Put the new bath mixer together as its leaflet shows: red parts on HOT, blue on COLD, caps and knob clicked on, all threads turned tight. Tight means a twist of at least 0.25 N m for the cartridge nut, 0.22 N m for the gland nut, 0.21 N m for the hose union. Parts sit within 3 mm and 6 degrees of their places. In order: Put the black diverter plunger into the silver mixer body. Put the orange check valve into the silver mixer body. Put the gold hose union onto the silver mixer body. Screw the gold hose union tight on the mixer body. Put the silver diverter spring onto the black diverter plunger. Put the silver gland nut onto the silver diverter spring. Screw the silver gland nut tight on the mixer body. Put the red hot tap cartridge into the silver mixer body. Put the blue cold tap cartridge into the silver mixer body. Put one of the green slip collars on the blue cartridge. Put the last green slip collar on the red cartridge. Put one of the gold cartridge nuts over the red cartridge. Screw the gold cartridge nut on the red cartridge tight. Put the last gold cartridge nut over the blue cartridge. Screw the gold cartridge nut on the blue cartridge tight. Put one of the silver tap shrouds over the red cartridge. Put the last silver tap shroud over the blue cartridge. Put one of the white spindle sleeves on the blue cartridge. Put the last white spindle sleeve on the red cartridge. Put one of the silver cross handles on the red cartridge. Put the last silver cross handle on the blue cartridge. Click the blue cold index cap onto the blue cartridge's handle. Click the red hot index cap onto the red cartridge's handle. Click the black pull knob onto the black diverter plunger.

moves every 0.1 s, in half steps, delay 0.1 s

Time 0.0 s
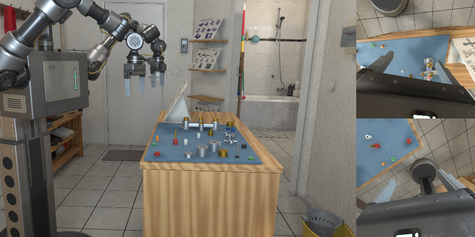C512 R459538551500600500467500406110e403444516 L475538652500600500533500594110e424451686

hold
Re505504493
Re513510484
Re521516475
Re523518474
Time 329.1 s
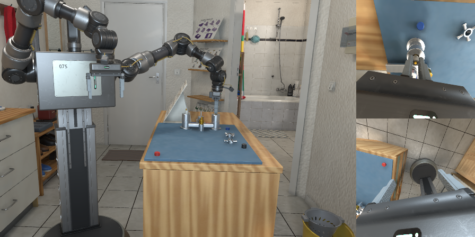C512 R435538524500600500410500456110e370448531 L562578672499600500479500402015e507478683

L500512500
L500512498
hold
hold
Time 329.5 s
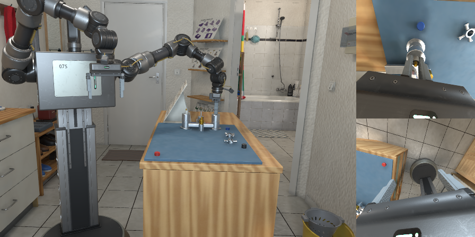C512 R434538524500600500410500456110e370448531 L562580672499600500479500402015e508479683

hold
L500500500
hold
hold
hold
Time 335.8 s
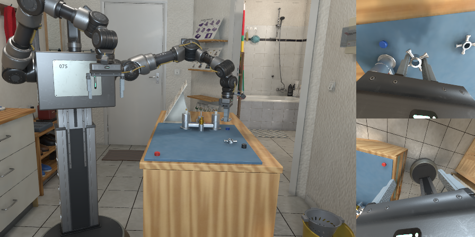C512 R435538524500600500410500456110e370448531 L573583641500600500466500406031e520485666

L473434581500536502500
L473440581500534500500
L474454575500532500500
L475468567500530500500
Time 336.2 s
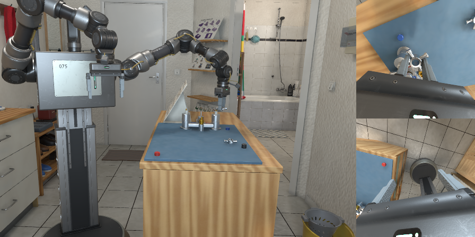C512 R434538524500600500410500456110e370448531 L568570656500600500446500416031e511473673

L481486556500524500500
L486498545500520500500
L490510529
L494516515502506500500
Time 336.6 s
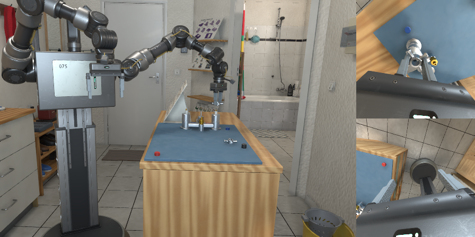C512 R434538525500600500410500456110e370448531 L563565670500600500430500428031e505468678

L497516506
L500510502500502500500
L500504500
L500502500
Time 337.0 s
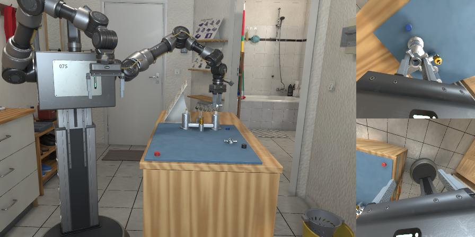C512 R435538524500600500410500456110e370448531 L563568672500600500428500430031e505469678

L498502500
hold
hold
hold
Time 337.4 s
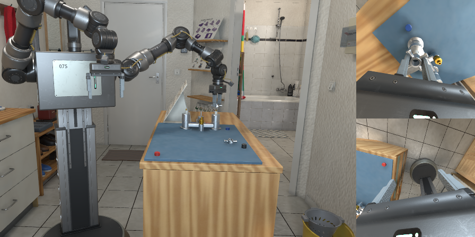C512 R435538524500600500410500456110e370448531 L563568672499600500428500430031e505469679

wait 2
L498502500
L496504499500498500500
L496508499
L498510500
L498512500
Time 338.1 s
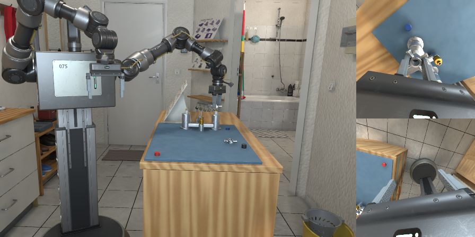C512 R435538524500600500410500456110e370448531 L562570672499600500429500430031e505470679

L500512500
L500512500
L500512500
L498512500
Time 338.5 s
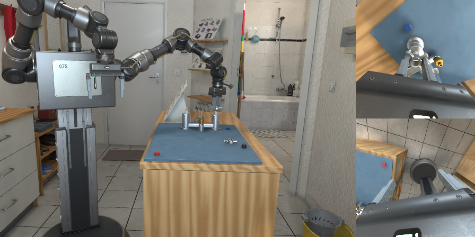C512 R435538524500600500410500456110e370448531 L562572672499600500429499430031e506471679

L498512500
L498512500
L500512500
L500512500
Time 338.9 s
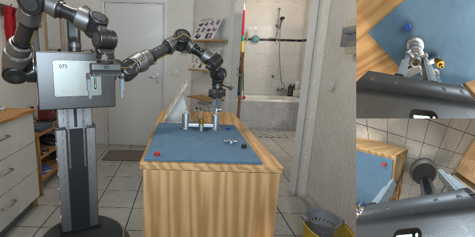C512 R435538524500600500410500456110e370448531 L562575672499600500429500430031e507473680

L500512500
L498510500
L498510500
L498510500
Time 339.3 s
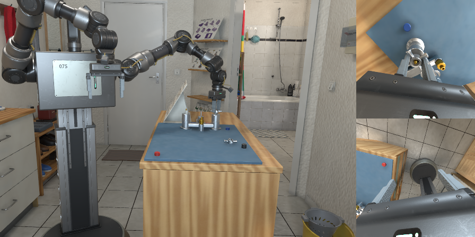C512 R435538524500600500410500456110e370448531 L562577672499600500429499430031e507474680

L500512500
L500512500
L500508500
hold
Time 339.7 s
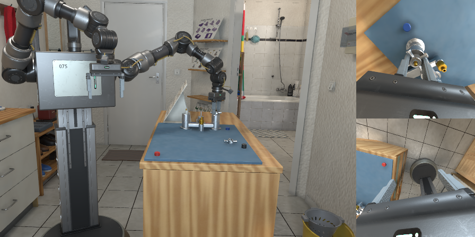C512 R435538524500600500410500456110e370448531 L562579672499600500429500430031e508476680

hold
hold
L498504500500500500511
hold
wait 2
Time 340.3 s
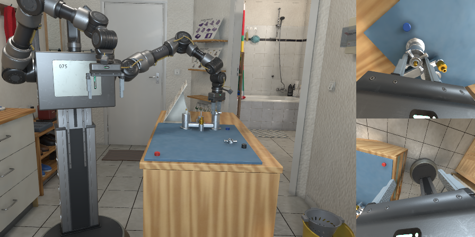C512 R434538524500600500410500456110e370448531 L562580672499600500429500430042e508476680

L500490500
L500476500
L503460492500500500506
L509448479
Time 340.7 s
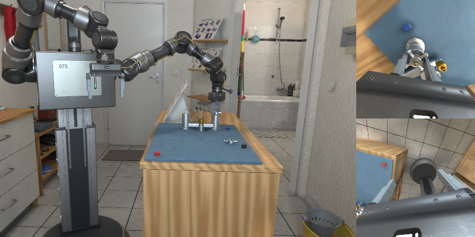C512 R435538524500600500410500456110e370448531 L562578672500600500429500430042e508475680

L518456454
L528482421
L534514394
L536530380
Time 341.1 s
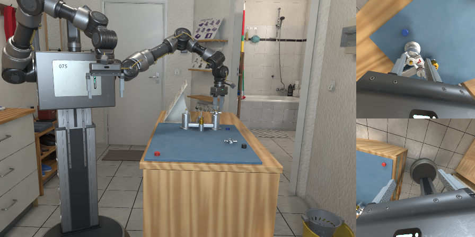C512 R434538525500600500410500456110e370448531 L565571664500600500429500430048e509472675

L532532379500502500500
L526532378
L520530378
L514530377
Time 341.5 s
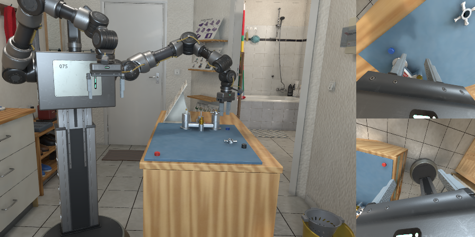C512 R435538524500600500410500456110e370448531 L571577642499600500428500430048e518478663

L512528377
L506530376
L501530381
L496528389
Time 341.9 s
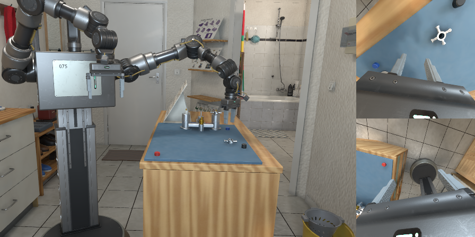C512 R435538524500600500410500456110e370448531 L574583619499600501428500430048e525483647

L494528408
L493532430
L496532457
L499526480
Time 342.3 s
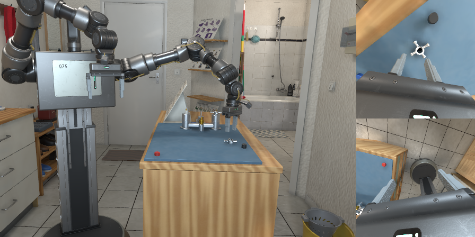C512 R435538524500600500410500456110e370448531 L573588602499600501428500430048e527487632

L501514494
L500506500
hold
hold
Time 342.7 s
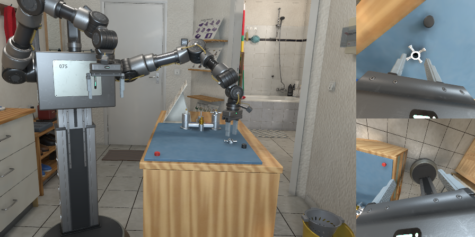C512 R435538524500600500410500456110e370448531 L573592598499600500428500430048e528489630

hold
L500516500
L498532500
L498544500
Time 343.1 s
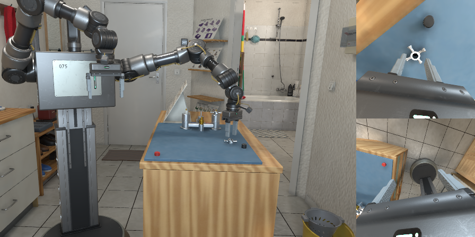C512 R434538524500600500410500456110e370448531 L572594598499600500428500430048e528489630

L500542500
L500532500
L500520502
L500508500
